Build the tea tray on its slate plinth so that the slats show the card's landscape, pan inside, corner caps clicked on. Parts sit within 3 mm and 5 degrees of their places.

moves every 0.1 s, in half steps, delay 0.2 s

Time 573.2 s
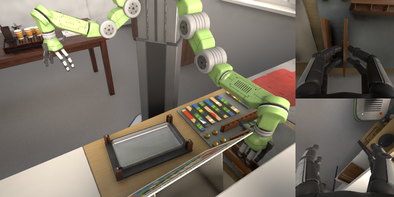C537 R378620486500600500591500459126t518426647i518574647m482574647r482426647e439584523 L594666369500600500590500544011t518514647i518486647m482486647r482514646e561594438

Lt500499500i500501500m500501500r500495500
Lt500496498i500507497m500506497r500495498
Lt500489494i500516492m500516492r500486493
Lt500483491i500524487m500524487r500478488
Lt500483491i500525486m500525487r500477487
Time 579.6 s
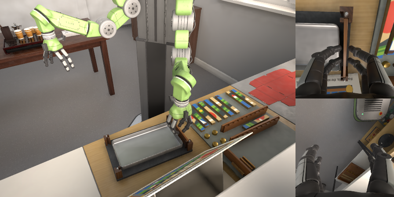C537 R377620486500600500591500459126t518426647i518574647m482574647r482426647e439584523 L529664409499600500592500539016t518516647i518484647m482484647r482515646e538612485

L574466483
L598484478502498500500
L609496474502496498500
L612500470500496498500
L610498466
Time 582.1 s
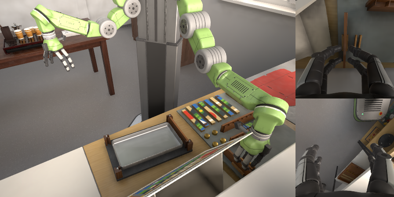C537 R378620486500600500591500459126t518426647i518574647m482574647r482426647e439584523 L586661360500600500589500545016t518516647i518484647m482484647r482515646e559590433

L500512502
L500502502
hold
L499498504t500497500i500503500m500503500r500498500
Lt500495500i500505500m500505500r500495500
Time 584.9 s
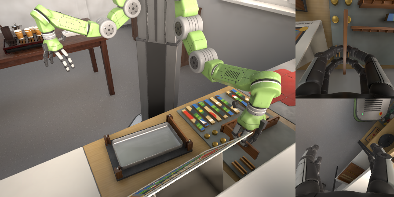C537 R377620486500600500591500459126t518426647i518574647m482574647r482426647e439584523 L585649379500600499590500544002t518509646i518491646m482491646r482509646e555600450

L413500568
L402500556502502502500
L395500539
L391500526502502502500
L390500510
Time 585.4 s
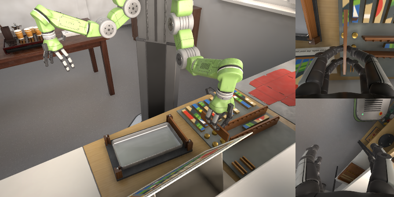C537 R377620486500600500591500459126t518426647i518574647m482574647r482426647e439584523 L564648399501600499590500543002t518509646i518491646m482491646r482509646e543607471

L389500495
L390498485
L390498477500502502500
L391498471
L392498466
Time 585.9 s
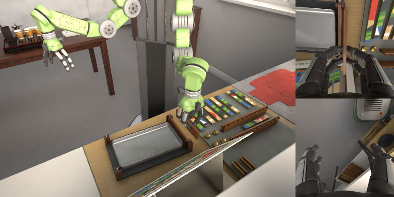C537 R377620486500600500591500459126t518426647i518574647m482574647r482426647e439584523 L535648401501600500591499542002t518509646i518491646m482491646r482509646e537608475

L392498464
L394498464500502502500
L394496464
L394496464498502502500
L394496462
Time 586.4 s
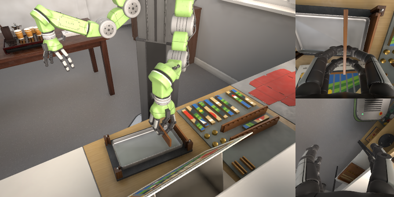C537 R377620486500600500591500459126t518426647i518574647m482574647r482426647e439584523 L507648392501600500591499541002t518509646i518491646m482491646r482509646e529606462

L394496462
L394496464498502502500
L394496464
L401496467
L412498471
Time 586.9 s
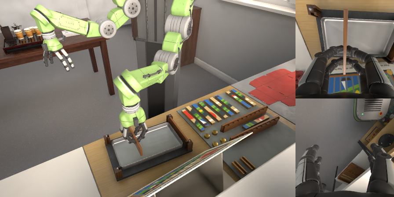C537 R377620486500600500591500459126t518426647i518574647m482574647r482426647e439584523 L478647382501600501592499540002t518509646i518491646m482491646r482509646e515599447

L437508479
L461516489
L483512497
hold
hold
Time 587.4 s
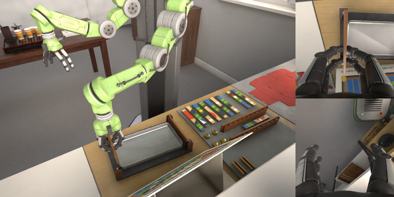C537 R377620486500600500591500459126t518426647i518574647m482574647r482426647e439584523 L459649375501600501592499540002t518509646i518491646m482491646r482509646e503589438

hold
L500500502500502502500
hold
L502502502
L502508502
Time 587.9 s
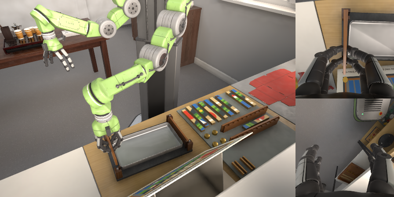C537 R377620486500600500591500459126t518426647i518574647m482574647r482426647e439584523 L458650375500600500592500539002t518509646i518491646m482491646r482509646e503589438

L502514502
L502514502
L502512502
L500510502
L500506502
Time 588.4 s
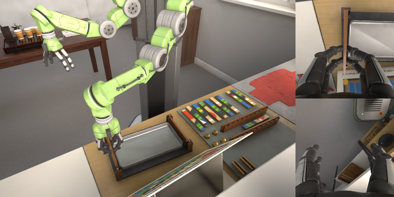C537 R377620486500600500591500459126t518426647i518574647m482574647r482426647e439584523 L458653375499600500592500539002t518509646i518491646m482491646r482509646e503589438

hold
hold
L502498502
hold
L504498501
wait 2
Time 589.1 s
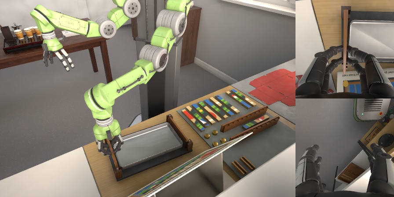C537 R377620486500600500591500459126t518426647i518574647m482574647r482426647e439584523 L458654375499600500592501539002t518509646i518491646m482491646r482509646e503589438

hold
L502516502
L502534502
L502538502
L502532502
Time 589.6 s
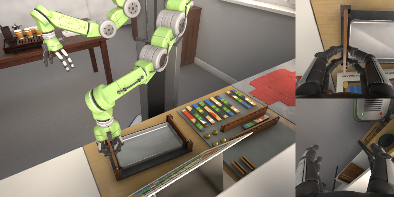C537 R377620486500600500591500459126t518426647i518574647m482574647r482426647e439584523 L458657375499600500592500539002t518509646i518491646m482491646r482509646e503590438

L502522502
L502514502t500488495i500517492m500518491r500482492
L503508504t500496499i500506498m500506498r500494498
Lt500501500i500499500m500499500r500501500
Li500499500m500499500
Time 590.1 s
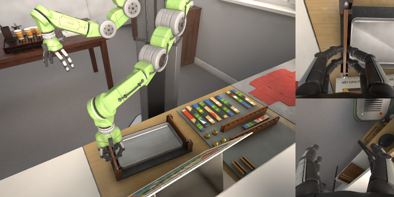C537 R377620486500600500591500459126t518426647i518574647m482574647r482426647e439584523 L458664375499600500592500539003t518510646i518491646m482491646r482510646e502589437

L502498502t500502499i500499499m500499499r500502499
Lt500502499i500498499m500498499
Lt500503500i500497500m500497500r500503500
Lt500502500
Li500497500m500497500
Lt500502500i500498500m500498500r500502500
Lm500498500
Lt500501501r500501501
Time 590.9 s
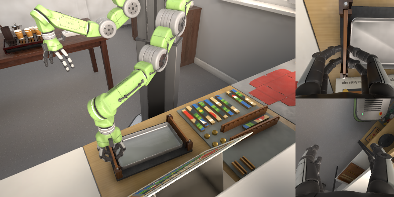C537 R377620486500600500591500459126t518426647i518574647m482574647r482426647e439584523 L458664375499600500592501539013t518514646i518486646m482486646r482514646e503589437

Lr500501501
L502494502
L502470502
L502448502
L500444500
L500458502
L500474502
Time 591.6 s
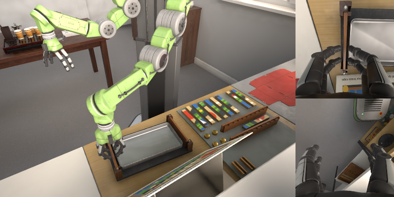C537 R377620486500600500591500459126t518426647i518574647m482574647r482426647e439584523 L458660375499600500592501539015t518515647i518485646m482484646r482516647e503590438

hold
hold
hold
B500499500
B503492505
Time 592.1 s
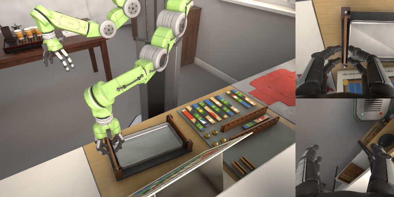C537 R377620486500600500591500459126t518426647i518574647m482574647r482426647e439584523 L458653375499600500592501539015t518515647i518485646m482484646r482516647e503590438

B509480513
B516466522
B521457527
B523452530
B523453530
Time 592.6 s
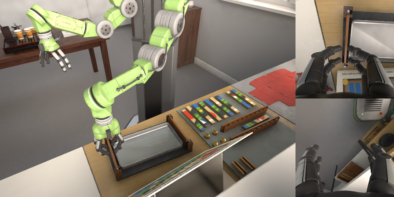C537 R372619482499600500593501462126t518426647i518574647m482574647r482426647e431584521 L457653374498600500591501542015t518515647i518485646m482484646r482516647e497589438

B519459526
B514471519
B507485511
hold
hold
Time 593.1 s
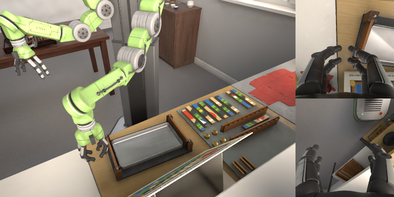C537 R349621468501600500596499471126t518426647i518574647m482574647r482426647e407584513 L444653368500600500586500551015t518515647i518485646m482484646r482516647e482590437

hold
hold
hold
hold
hold
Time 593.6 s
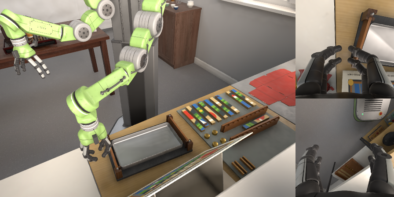C537 R351619467500600500596500472126t518426647i518574647m482574647r482426647e406584512 L446653368499600500586501551015t518515647i518485646m482484646r482516647e481589437

hold
hold
L504494501t500501500i500499500
L502470502t500504500i500496500m500496500r500504500
L509446504500502500500
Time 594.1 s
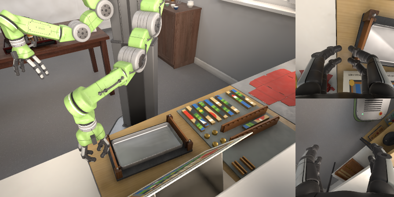C537 R350620467500600500596500472126t518426647i518574647m482574647r482426647e406584512 L445653368499600500586501551015t518515647i518485646m482484646r482516647e481590437

L540452517500512500500r500503500
L574472529500520500500
L598492537500526500500
L606504538502530500500
L609510540502530498500
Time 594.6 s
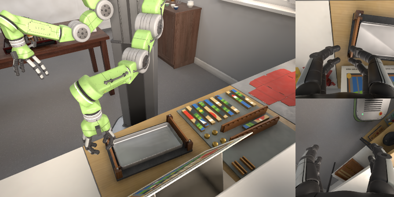C537 R349620467500600500596500472126t518426647i518574647m482574647r482426647e406584512 L453644371499600499589501545022t518519647i518481646m482480646r482519647e486593441

L609510540502530498500
L607508540502530498500
L607508540502530498500
L609508541502530498500
L609510541502530498500
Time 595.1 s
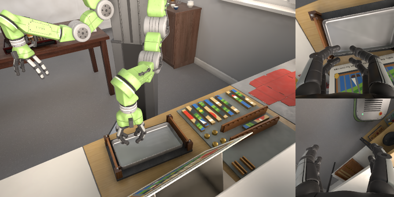C537 R350620467500600500596500472126t518426647i518574647m482574647r482426647e406584512 L481645381499600499598501519023t518519647i518481646m482480646r482519647e500602454

L609510541500530498500
L609508540500530498500
L609508540502530498500
L609508540502530498500
L607508542500530498500
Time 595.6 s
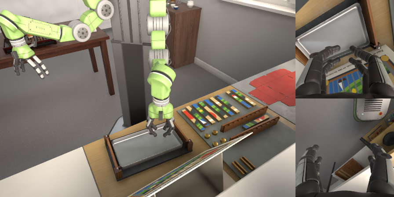C537 R350620467500600500596500472126t518426647i518574647m482574647r482426647e406584512 L510648391499600499600501492023t518519647i518481646m482480646r482519647e509605466

L607508542500530498500
L609510541502530498500
L609510540502530498500
L607508540500530498500
L607506540500530498500
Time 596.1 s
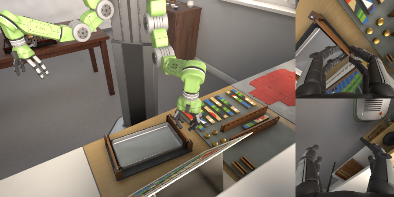C537 R350620467500600500596500472126t518426647i518574647m482574647r482426647e406584512 L538650401499600500594501465023t518519647i518481646m482480646r482519647e515605473

L607508542500530498500
L609508541500530498500
L609508541502530498500
L609508541502530498500
L607508540500530498500
